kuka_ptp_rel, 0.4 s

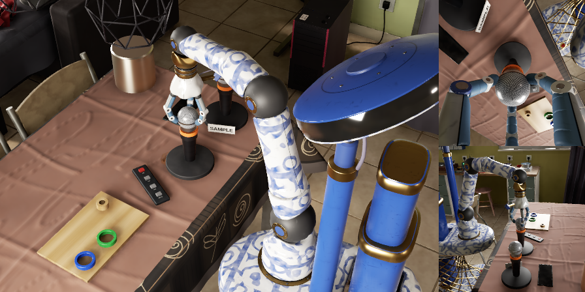R joints 19 13 -12 88 3 79 -136, 442 -209 937, 1 -1 -100, -26 97 -1, 53, tips 0 -33 146, 31 18 146, -30 17 146. Torso joints 333. Base. Camera -189 1031 2109, 29 -67 -68, -92 -40 0

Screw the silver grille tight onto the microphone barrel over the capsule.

PTP_REL {A1 -5.60, A2 0.41, A3 -6.98, A4 -0.12, A5 1.67, A6 0.29, A7 43.24}
GRIP(38.0)
